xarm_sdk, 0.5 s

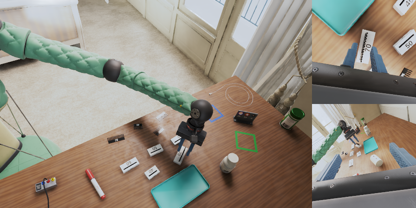R 795 -303 227, 62 77 -12, 73 -63 -28, 110. L 1002 197 48, -5 -36 -93, -99 13 0, 30. Camera 969 -248 840, -16 62 -77, 94 34 8
right.set_servo_cartesian([795.1, -302.6, 226.8, -113.8, -72.4, -16.0])
right.set_gripper_position(850)
left.set_servo_cartesian([1002.1, 197.1, 47.6, -180.0, -21.5, -97.2])
left.set_gripper_position(235)

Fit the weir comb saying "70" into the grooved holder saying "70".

right.set_servo_cartesian([794.9, -302.7, 226.9, -114.0, -72.5, -15.9])
left.set_servo_cartesian([1003.1, 212.1, 118.5, -179.9, -21.6, -97.3])
